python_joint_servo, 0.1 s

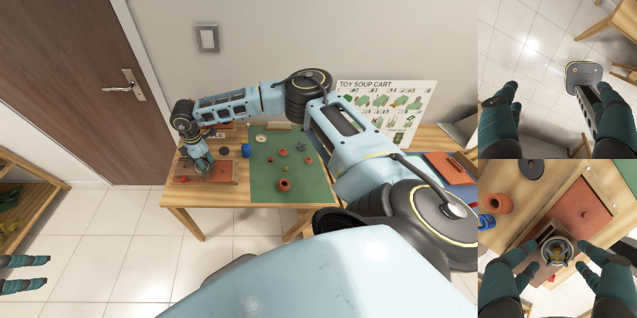R joints 93 24 -105 87 -87 76 46, 499 -75 100, 1 -1 -100, -96 -29 0, 58, tips 19 -37 131, 19 37 131, -19 37 131, -19 -37 131. L joints 141 99 -117 139 -76 110 -45, 292 331 258, 0 0 -100, 0 -100 0, 112, tips 19 66 131, 19 -66 131, -19 -66 131, -19 66 131. Torso joints 703. Base. Head -28 53. Camera 119 -34 593, 53 -29 -80, -47 -88 0
right.servo_j([1.619, 0.412, -1.839, 1.511, -1.527, 1.332, 0.797])
right.gripper.move(0.058)
right.move_thumb(0.019, -0.037, 0.131)
right.move_index(0.019, 0.037, 0.131)
right.move_middle(-0.019, 0.037, 0.131)
right.move_ring(-0.019, -0.037, 0.131)
left.servo_j([2.459, 1.722, -2.044, 2.434, -1.329, 1.923, -0.783])
left.gripper.move(0.112)
left.move_thumb(0.019, 0.066, 0.131)
left.move_index(0.019, -0.066, 0.131)
left.move_middle(-0.019, -0.066, 0.131)
left.move_ring(-0.019, 0.066, 0.131)
torso.move(0.703)
base.move(0.000, 0.000, 0.000)
head.move(-0.491, 0.919)

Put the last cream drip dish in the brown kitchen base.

right.servo_j([1.677, 0.443, -1.837, 1.545, -1.484, 1.359, 0.789])
right.gripper.move(0.059)
right.move_middle(-0.019, 0.038, 0.131)
